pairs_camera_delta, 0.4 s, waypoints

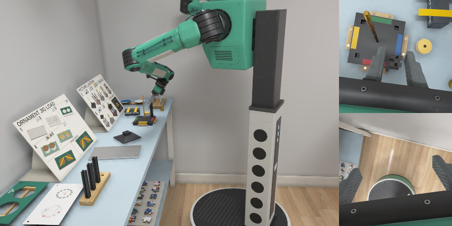R 465 -513 1912, -10 78 62, 96 -8 26, 110. L -120 -72 1781, -50 79 35, 13 -34 93, 30. Base. Camera 637, -5 -94 -33

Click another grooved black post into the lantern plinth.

R: position x=+0 y=+0 z=+0 rotation rx=+0.0 ry=+0.0 rz=+0.0 | L: position x=-1 y=-6 z=-1 rotation rx=-0.2 ry=+0.0 rz=+0.0 | base forward=+0 left=+0 turn_left=+0.0
